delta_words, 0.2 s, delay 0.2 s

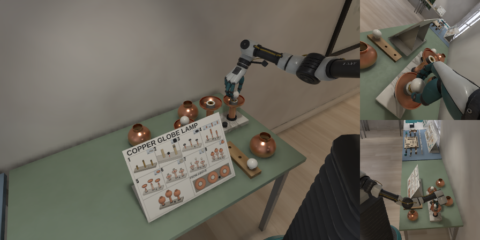R 250 664 1000, -1 100 -1, -78 -1 -63, 41, tips 16 16 125, 23 72 125, 6 72 126, -10 41 66, -21 40 59. Base. Camera 857, -3 64 77, 100 5 0

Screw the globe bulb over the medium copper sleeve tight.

R right 2 away 2 cw 23 tipright 1 close 17t500512498i500494499m500494498r500500498l500500499 B500500500
